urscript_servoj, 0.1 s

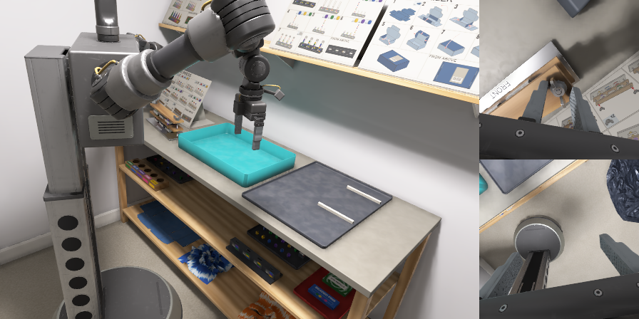R joints 134 37 -121 128 -68 26 169, 422 -260 348, 0 0 -100, 13 -99 0, 110. L joints 74 83 -97 37 -74 17 13, 257 836 123, 0 0 -100, 56 83 0, 32. Torso joints 796. Base. Camera 84 -1129 733, 31 84 -44, 95 -31 9
servoj([2.3456, 0.6519, -2.1039, 2.2377, -1.1794, 0.4502, 2.9513]) # right
rq_move(0) # right
servoj([1.2997, 1.4510, -1.6981, 0.6524, -1.2963, 0.2938, 0.2224]) # left
rq_move(181) # left
set_torso([0.796])
set_base([0.000, 0.000, 0.0000])

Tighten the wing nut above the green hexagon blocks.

servoj([1.3154, 1.4569, -1.6941, 0.6547, -1.3111, 0.2803, 0.2119]) # left
